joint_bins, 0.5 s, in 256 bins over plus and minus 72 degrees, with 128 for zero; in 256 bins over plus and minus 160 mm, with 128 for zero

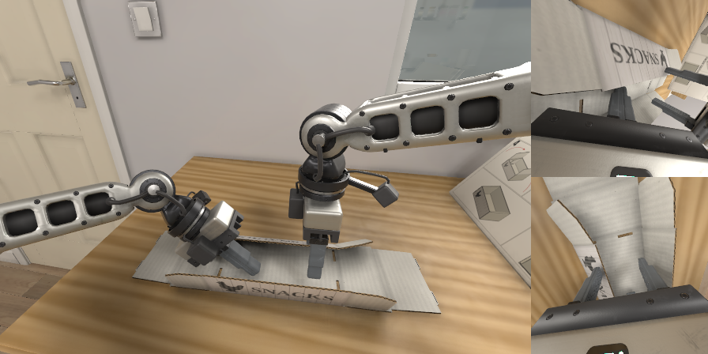R joints 118 20 -118 95 -63 73 -21, 435 -66 832, -2 0 -100, -100 9 3, 65. L joints 78 44 -85 101 -67 54 -139, 436 38 795, -4 -71 -70, -7 -70 72, 0. Torso joints 242. Base. Camera 127 4 1143, 88 3 -48, 4 -100 0

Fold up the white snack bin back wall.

128 128 128 128 128 128 128 150 128 128 128 128 128 128 128 0 128 128 128 128
